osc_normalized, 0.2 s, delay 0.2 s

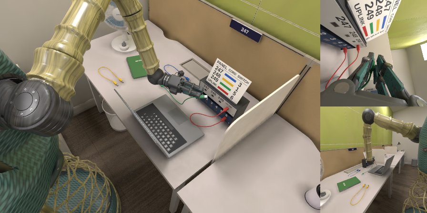R 511 -618 182, -26 -97 3, -39 13 91, 11. Base. Camera -178 -601 895, 61 15 -78, 25 -97 1

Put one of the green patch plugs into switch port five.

[-0.048, -0.085, -0.151, 0.133, 0.266, 0.284, 1.00, 0.000, 0.000, 0.000]
